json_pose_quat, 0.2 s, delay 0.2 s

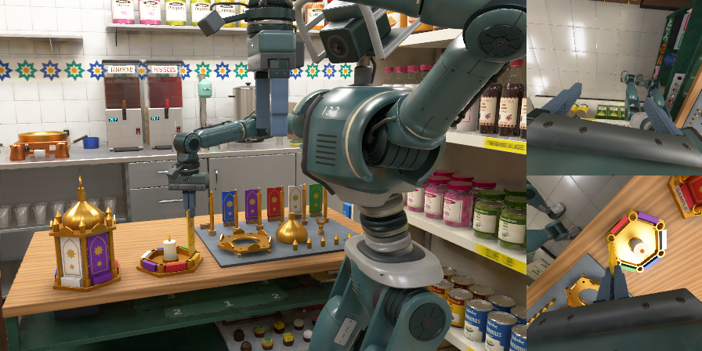R 414 -356 166, 0 1 -100, 95 -32 -1, 3. L 305 359 484, 0 0 -100, 0 -100 0, 110. Base. Camera 429 1016 538, -17 -97 -19, -99 17 -1
{"right": {"position": [0.414, -0.356, 0.166], "rotation": [0.005, -0.811, -0.584, -0.001], "gripper": 0.003}, "left": {"position": [0.305, 0.359, 0.484], "rotation": [0.000, 1.000, 0.000, 0.000], "gripper": 0.110}, "base": [0.000, 0.000, 0.000]}

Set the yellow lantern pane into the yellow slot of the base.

{"right": {"position": [0.415, -0.357, 0.152], "rotation": [0.004, -0.811, -0.584, 0.000], "gripper": 0.000}}
